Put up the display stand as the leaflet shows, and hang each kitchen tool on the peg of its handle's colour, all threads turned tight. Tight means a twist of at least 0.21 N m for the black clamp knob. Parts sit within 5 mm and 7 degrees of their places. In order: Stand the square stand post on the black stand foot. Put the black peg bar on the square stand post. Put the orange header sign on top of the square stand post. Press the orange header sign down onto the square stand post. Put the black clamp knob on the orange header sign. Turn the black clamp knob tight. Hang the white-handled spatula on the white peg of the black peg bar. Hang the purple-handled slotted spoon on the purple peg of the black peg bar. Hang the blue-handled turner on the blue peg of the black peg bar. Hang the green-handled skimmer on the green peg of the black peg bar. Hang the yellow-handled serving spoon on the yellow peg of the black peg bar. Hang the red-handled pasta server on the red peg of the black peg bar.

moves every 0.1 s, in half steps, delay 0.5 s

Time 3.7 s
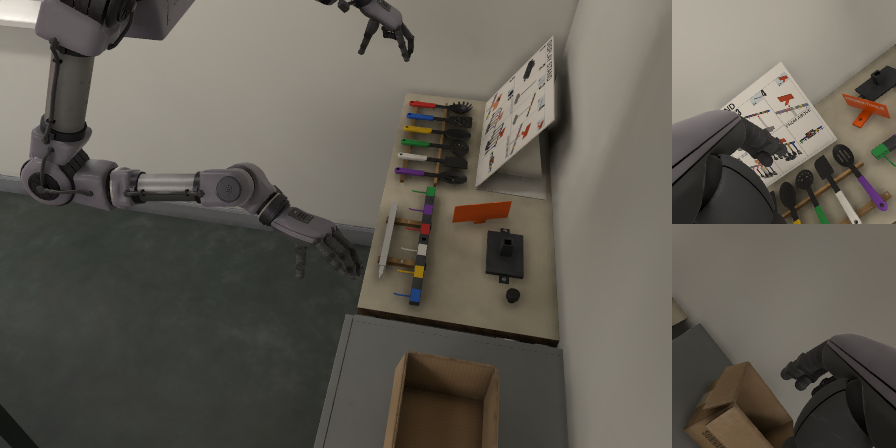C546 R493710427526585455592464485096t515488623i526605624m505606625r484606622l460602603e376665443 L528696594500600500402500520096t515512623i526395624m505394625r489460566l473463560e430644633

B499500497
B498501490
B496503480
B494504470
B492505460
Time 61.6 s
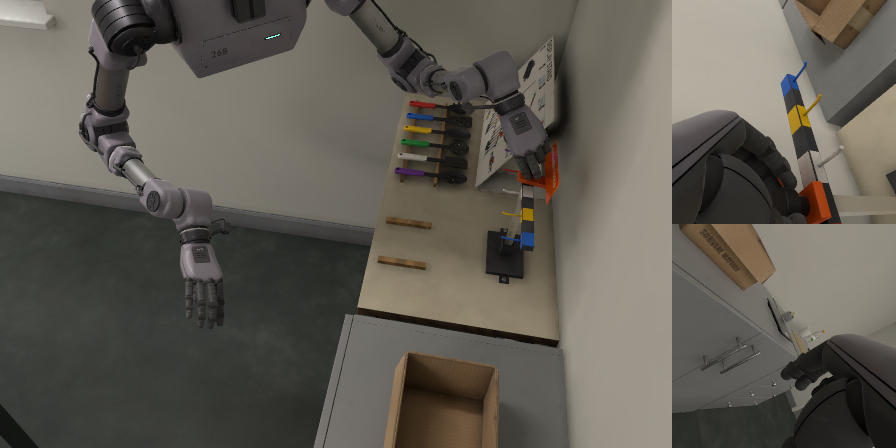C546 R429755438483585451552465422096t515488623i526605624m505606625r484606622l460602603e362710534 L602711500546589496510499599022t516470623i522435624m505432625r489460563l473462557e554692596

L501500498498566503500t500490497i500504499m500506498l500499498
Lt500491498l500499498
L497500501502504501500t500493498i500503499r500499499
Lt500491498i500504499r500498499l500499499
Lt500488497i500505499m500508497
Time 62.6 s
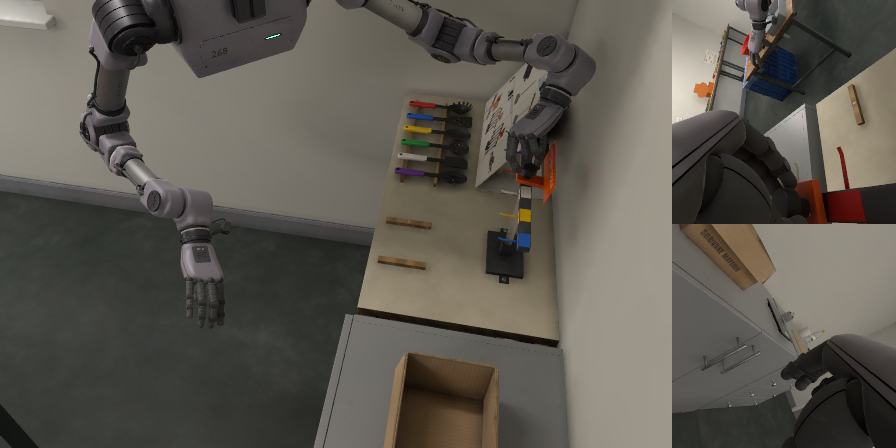C546 R429755438483585451552465422096t515488623i526605624m505606625r484606622l460602603e362710534 L603711500515589457595500532024t515473624i522435625m505432625r488458556l472461551e566682583

L492502497498398499500t500501500i500499500
L493500493497398498500t500504500i500497500m500499500
L495498490497400498500t500504500i500496500m500499499
L496496491497400498500t500501500m500501499r500501503l500500502
L499498490498400499500t500496501m500505500r500502510l500501508
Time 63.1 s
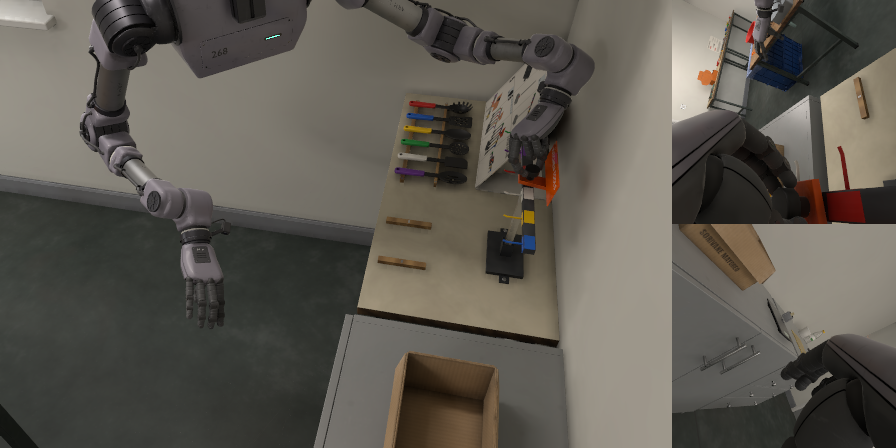C546 R429755438483585451552465422096t515488623i526605624m505606625r484606622l460602603e362710534 L604711500528590466579499561028t515474624i522433625m505429626r488458556l473461551e565680593

L501500491498398499500i500499500m500505500
L497500493501418498500t500496500m500505500
L495500497503458499500t500492498i500504500m500504499
L501500503501512498500t502477492i499512498m500510496r500499498l500500498
L503500507502566497500t504467486i499518495m500515493r500500497
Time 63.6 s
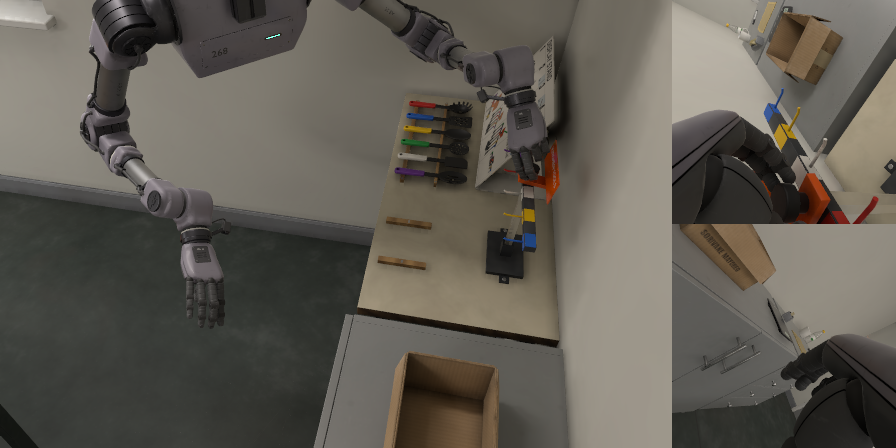C546 R429755438483585451552465422096t515488623i526605624m505606625r484606622l460602603e362710534 L603711500545589498506500600033t515477624i523429625m505428625r488459558l473461553e549700588

L501500510501596498500t503473489i499516496m500513494r500500497
L499500509502602501500t503472489i499517495m500513494r500500497l500500498
L502500508501602503500t503472488i499518495m500514494r500500497l500500498
L505500508501600503500t502473489i499517495m500512495r500500497l500500498
L507500507501598503500t502477491i499515496m500510496r500499497l500500498
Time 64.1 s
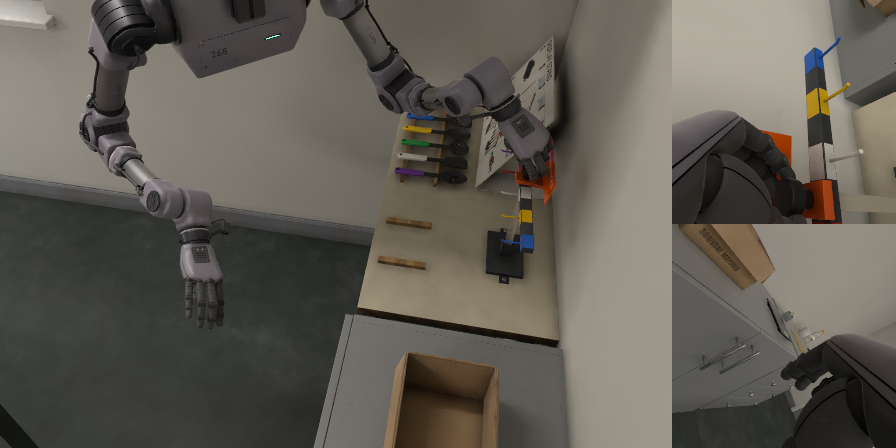C546 R429755437483585451552465422096t515488623i526605624m505606625r484606622l460602603e362710534 L603711499544589512473501596023t515470624i523429625m505434625r489460564l473462558e543705581

L507500504499604502500t502479492i499514496m500509496r500499497l500499498
L505498503498602503500t501485495i499510498m500507498
L500498500498566503500t500494498i500503499m500502499r500501501l500500501
L497498498499518502500t500499500i500499500m500500499r500501502
L497500501503460499500t500501500m500499500
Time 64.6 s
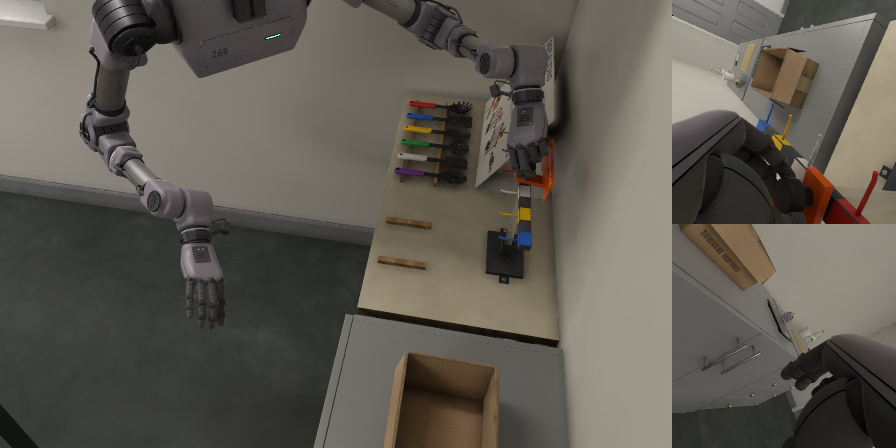C546 R429755438483585451552465422096t515488623i526605624m505606625r484606622l460602603e362710534 L604711500537589474561498579022t515469624i523430625m505435624r489460560l473462555e564680598

L496500500503412499500
L491500499500398500500i500499500m500499500
L489500495497400501500t501502500i500497500m500497500
L490498489496402500500t501506500i500495500m500495500r500500502l500500501
L493498488497402498500i500499500m500498500r500500507l500501505
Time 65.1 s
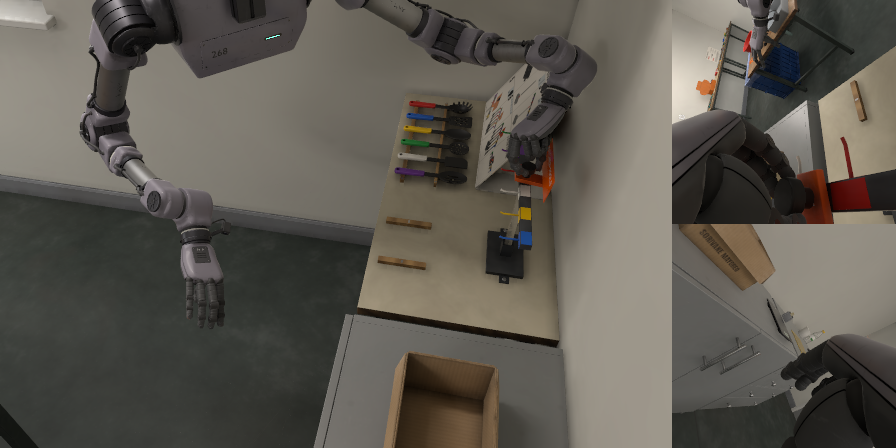C546 R429755437483585451552465422096t515488623i526605624m505606625r484606622l460602603e362710534 L604711499518589458592500539026t515471624i523428625m505433624r489460559l473462555e565681587

L498498489498400496500t499498500i500505500m500503500
L499498490499396497500t499497500i499509500l500500503
L497498493500416500500i500504500
L495500497500456500500t500500501i500505500m500503501
L501500503501510498500t501494499i500503499m500502499
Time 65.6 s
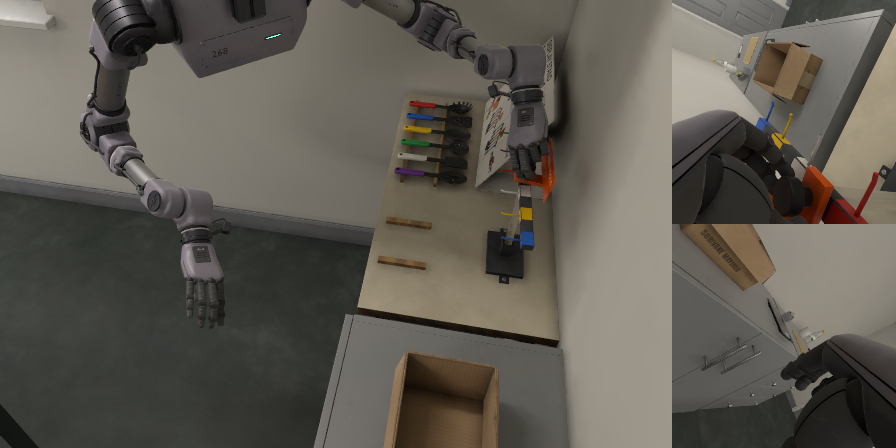C546 R429755438483585451552465422096t515488623i526605624m505606625r484606622l460602603e362710534 L603711500544589489525499597034t516476624i523424625m505429625r489460560l473462556e554693595

L503500507502564497500t502478493i499511497m500509496r500500497l500500498
L502502511501596498500t504464485i499517495m500515493
L501500510502602501500t504464484i498520494m500516493r500500497l500500497
L502500508501602503500t504464484i498522493m500518493r500500497
L503502507500602504500t504465485m500517493r500500497l500500498
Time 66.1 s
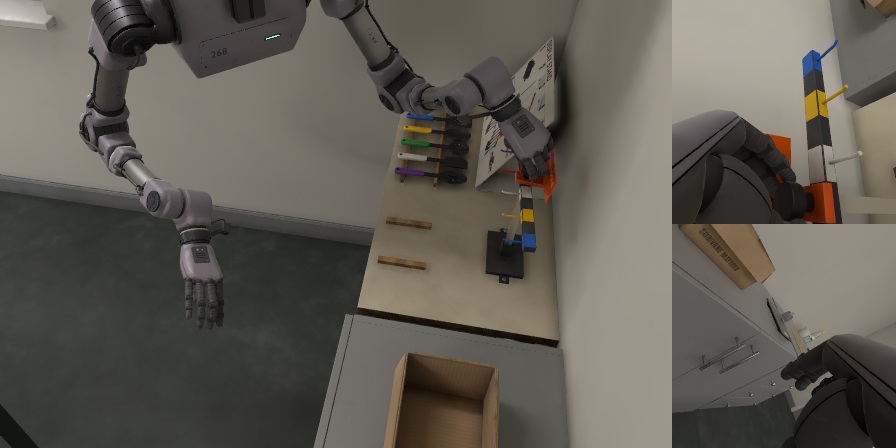C546 R429755437483585450552465422096t515488623i526605624m505606625r484606622l460602603e362710534 L603711499542589516462501592028t515475624i522431625m505433625r489460566l473462559e539708573

L506500509501598503500t503469487i498520494m500515494r500500497l500500498
L507500507501606503500t503474490i499515496m500511496r500500497l500500498
L505500503498604503500t502482494i499510497m500507497
L501498498498566503500t500494498i500504499m500503499r500500501l500500501
L498500499500516500500t499500500i500500499m500500499
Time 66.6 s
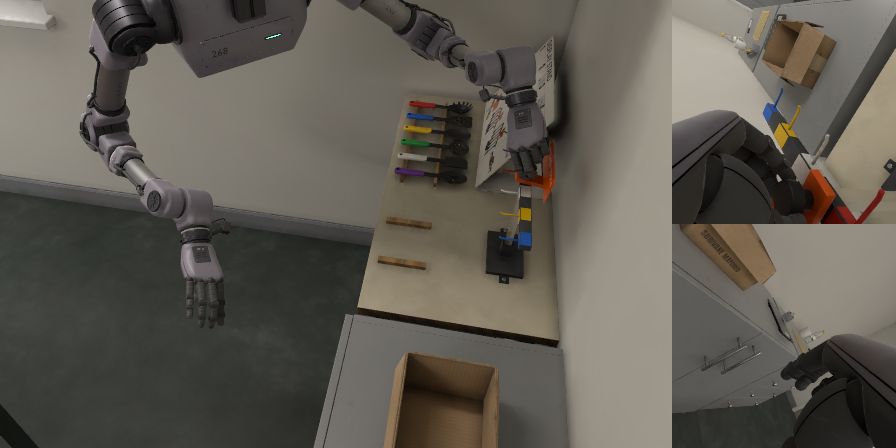C546 R429755438483585451552465422096t515488623i526605624m505606625r484606622l460602603e362710534 L604711500542589480545498589023t515471623i522431625m505435624r489460562l473462556e562681600

L497500501503458499500t499500500i500499500m500500499
L496500500503412499500t500499500m500499500
L489502498500396500500t501500499i500499500
L490500494497402501500t501502500i500497500m500498500
L492498490496404500500t501506500i500495500m500495500r500500502l500500501
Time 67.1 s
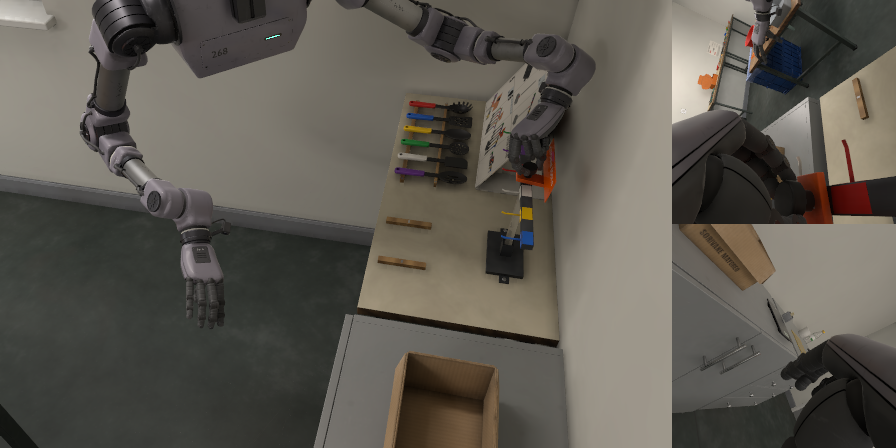C546 R429755437483585450552465422096t515488623i526605624m505606625r484606622l460602603e362710534 L604711499515589456594500533025t515473624i522431625m505435624r489460559l473462555e566682583

L495498490497402498500t501504501i500499501m500497501r500500506l500500504
L496498491497396498500t500497500i500504500m500502501
L499498490498396499500
L497498493501420498500t500495500i499506500m500505500
L496498495501458498500t500500501i500501500m500501500
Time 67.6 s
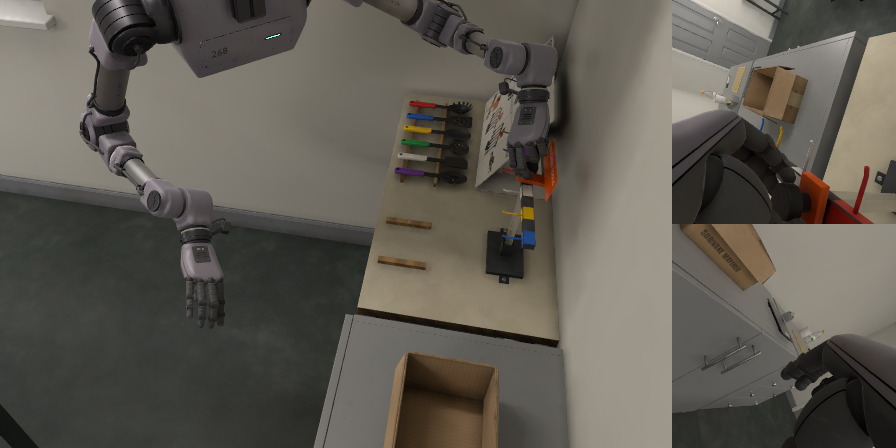C546 R429755438483585451552465422096t515488623i526605624m505606625r484606622l460602603e362710534 L604711500541589482543499590031t515475624i523428625m505432624r489460560l473462556e559686599

L501500503501512498500t501486496i499507498m500506497r500500498l500500499
L503502507501564498500t503470489i499514495m500513494r500500497l500500497
L501502510501594498500t504465485i499517494m500516493
L501500510502602501500i499519494r500500497
L502500508501600503500t504467486m500517493r500500497l500500498
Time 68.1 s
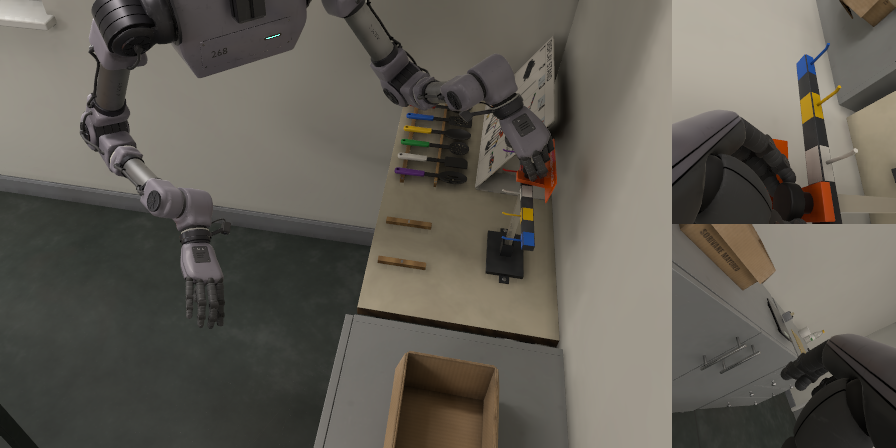C546 R429755437483585450552465422096t515488623i526605624m505606625r484606622l460602603e362710534 L603711499542589517462501592028t515475624i522431626m505433625r489460566l473462560e537709570

L505502508501602503500t503469486m500516493l500500498
L506502509501598503500t502472489i499517495m500514494r500500497l500500498
L507500507500606504500t502476491i499514496m500511496l500500498
L505500503498604503500t501479493i499513497m500510497r500499497l500499498
L501500498499566502500t501481494i499512497m500508497r500499497l500499498
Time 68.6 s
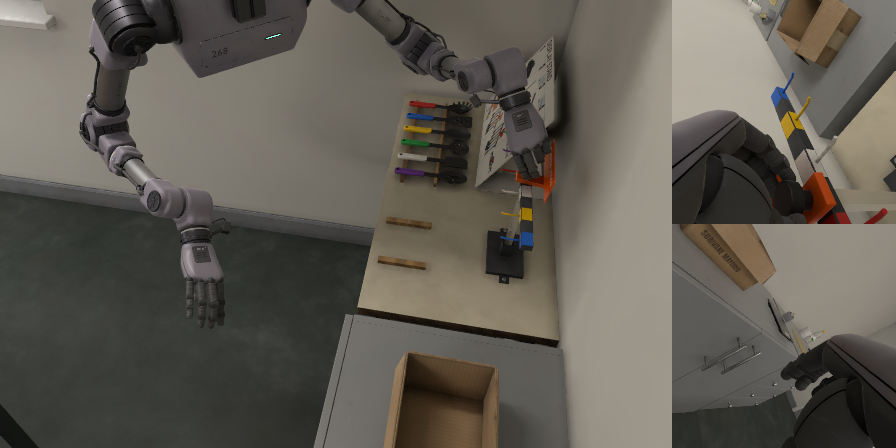C546 R429755438483585451552465422096t515488623i526605624m505606625r484606622l460602603e362710534 L603711500545589488529499596023t515471623i522431625m505434624r489460562l473462557e559685600

L498500499500524500500t501484495i499511498l500499498
L499500502502506501500t501485495i499510497m500507497r500499498
Lt501486496i499509498l500499499
Lt501483495i499510497m500508497r500498499l500499499
Lt502476491i499513496m500511496r500499500
